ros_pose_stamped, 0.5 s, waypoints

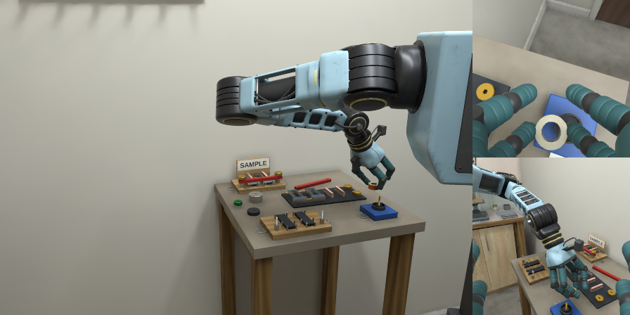R 337 -80 317, 7 100 -7, 100 -7 0, 112, tips 19 -66 131, 19 66 131, -19 66 131, -19 -66 131. L 417 129 96, 38 -43 -82, -75 -66 -1, 22, tips 19 19 131, 19 -19 131, -19 -20 131, -19 21 131. Base. Camera -623 359 468, 94 15 -29, 15 -99 -2
right_pose: {position: {x: 0.3371, y: -0.0799, z: 0.3169}, orientation: {x: -0.534, y: -0.500, z: -0.499, w: 0.465}}
right_gripper: {position: 0.1117}
right_thumb: {thumb_x: 0.0186, thumb_y: -0.0658, thumb_z: 0.1312}
right_index: {index_x: 0.0186, index_y: 0.0657, index_z: 0.1312}
right_middle: {middle_x: -0.0186, middle_y: 0.0657, middle_z: 0.1312}
right_ring: {ring_x: -0.0186, ring_y: -0.0657, ring_z: 0.1312}
left_pose: {position: {x: 0.4174, y: 0.1287, z: 0.0965}, orientation: {x: 0.870, y: -0.392, z: 0.275, w: 0.121}}
left_gripper: {position: 0.0224}
left_thumb: {thumb_x: 0.0186, thumb_y: 0.0193, thumb_z: 0.1314}
left_index: {index_x: 0.0186, index_y: -0.0192, index_z: 0.1313}
left_middle: {middle_x: -0.0186, middle_y: -0.0202, middle_z: 0.1311}
left_ring: {ring_x: -0.0186, ring_y: 0.0205, ring_z: 0.1310}
base: {forward: 0.0000, left: 0.0000, turn_left: 0.000}

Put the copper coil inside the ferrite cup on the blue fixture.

right_pose: {position: {x: 0.3371, y: -0.0802, z: 0.3167}, orientation: {x: -0.534, y: -0.500, z: -0.499, w: 0.465}}
left_pose: {position: {x: 0.4002, y: 0.1144, z: 0.0860}, orientation: {x: 0.864, y: -0.405, z: 0.272, w: 0.127}}
left_gripper: {position: 0.0220}
left_index: {index_x: 0.0186, index_y: -0.0192, index_z: 0.1314}
left_middle: {middle_x: -0.0186, middle_y: -0.0147, middle_z: 0.1294}
left_ring: {ring_x: -0.0186, ring_y: 0.0135, ring_z: 0.1299}
